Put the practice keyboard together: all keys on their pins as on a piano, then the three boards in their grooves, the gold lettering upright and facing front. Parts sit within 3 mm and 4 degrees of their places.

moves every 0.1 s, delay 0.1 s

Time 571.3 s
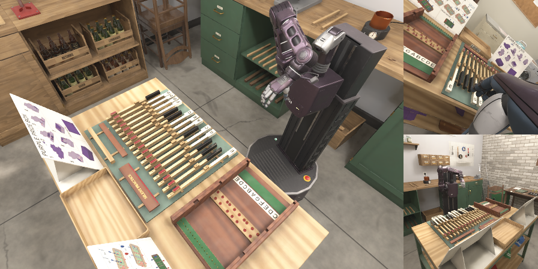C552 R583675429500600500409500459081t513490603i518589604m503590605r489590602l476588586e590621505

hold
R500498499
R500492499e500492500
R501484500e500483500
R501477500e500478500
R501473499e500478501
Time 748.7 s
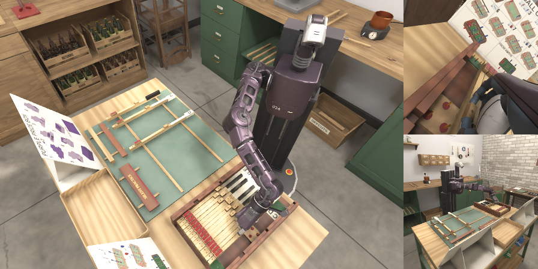C552 R547727316497600500423498436011t514522591i514554592m506538554r492535549l482535544e539665392

Rt500496500i500503500
Rt499494500i500505500
Rt499491500i499510499m500499504r500499502l500500501
Rt499494499i499507499m500499506r500498503l501498503
Rm500499506r500499505l500499503
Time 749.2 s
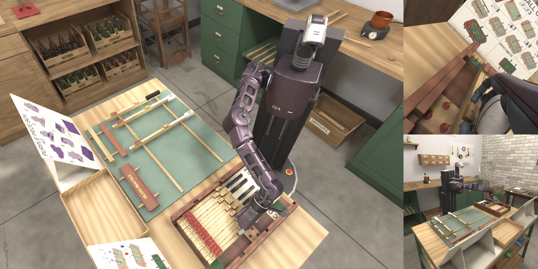C552 R547727316497600500423498436025t513513591i514564592m506537558r492534550l482534545e539665392

Rt500502500
Rt501502500m500500502r500501503l500500501
R501497501l501499503
R501490501t500501500
R499482502m500500501r500500501
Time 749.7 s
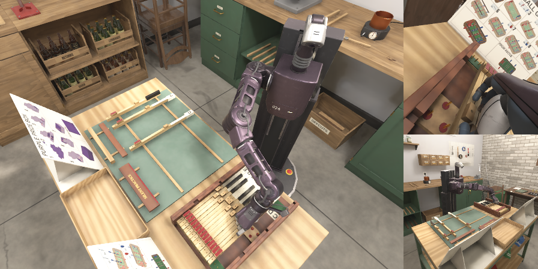C552 R547726316498600500423498436023t514514591i514564591m506536562r492534555l482533549e538664392

R492478512e484481508
R484477524e472474515
R476486535e462478523
R471495542e461477528
R468499545e461480532
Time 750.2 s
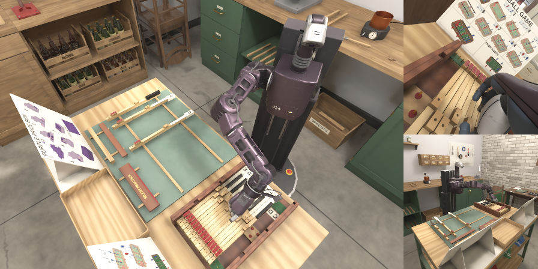C552 R535717332497600499424497435023t514515591i513564591m506536562r492534555l482533550e523652401

R469500545e463486534
R469501545e465491536
R469501546e466492540
R469500546
R469500545501500499500
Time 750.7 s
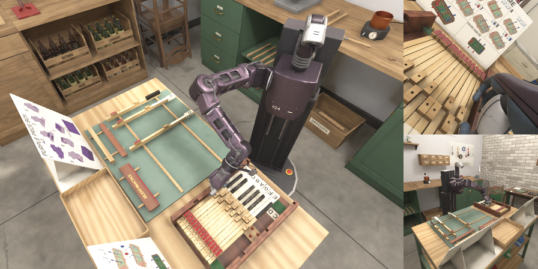C552 R520718354497600499424497436023t514515591i513564591m506536562r492534555l482533550e504647422

R469500545
R469500545
R469501545
R469500544501501500500
R470500545
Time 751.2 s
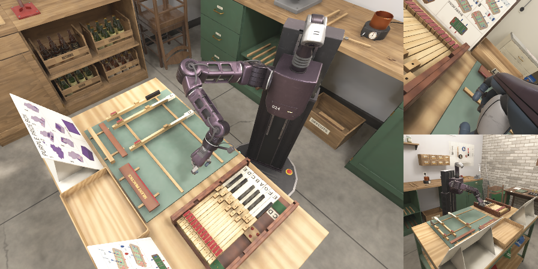C552 R503718378499600500423499436023t514515591i513564591m506536562r492534555l482533550e492651450

R470500544
R470501544
R470501544e502528561
R470500544501500500500e507531561
R469500544
